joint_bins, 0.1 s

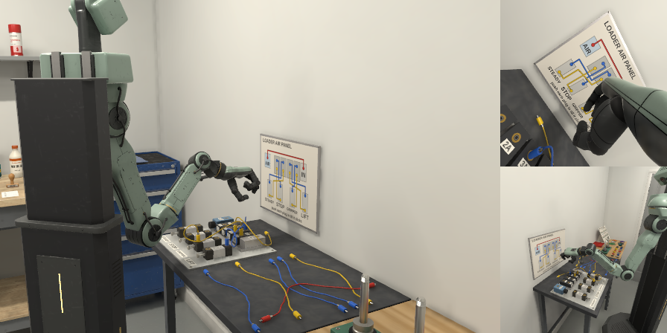R joints 20 14 116 -31 -72 3, 601 -316 172, 9 -53 -85, 77 -51 39, 13, tips 22 34 129, 23 79 131, 8 53 89, -13 49 79. Torso joints 668. Base. Camera -1187 -768 651, 95 24 -19, 25 -97 0

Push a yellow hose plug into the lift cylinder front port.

139 131 118 150 131 142 28 128 128 128 128 128 128 128 128 128 128 128 128 128 128 128 128
